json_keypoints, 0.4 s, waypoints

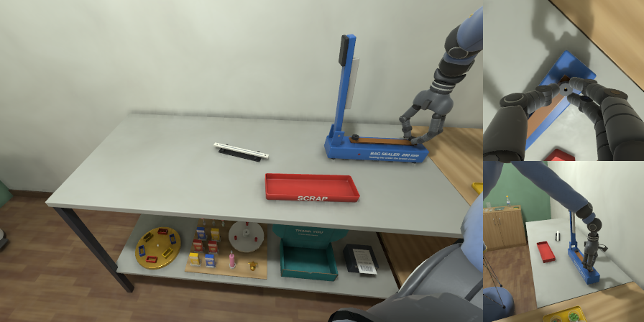R 502 -928 101, 0 0 -100, -100 -8 0, 14, tips 0 -18 176, 15 19 178, -15 18 177. Camera 130 -45 589, 69 -32 -65, -42 -91 0
{"arm": {"points": [502.0, -927.7, 221.0, 519.2, -926.3, 101.1, 485.3, -929.2, 101.0], "thumb": [0.0, -18.1, 176.4], "index": [15.2, 19.2, 177.7], "middle": [-15.2, 17.6, 177.4]}}

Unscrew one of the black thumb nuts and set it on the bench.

{"arm": {"points": [501.1, -925.6, 220.9, 507.3, -917.7, 100.9, 495.7, -934.0, 100.9], "thumb": [0.0, -10.9, 173.3], "index": [15.2, 11.1, 175.0], "middle": [-15.2, 12.2, 175.6]}}
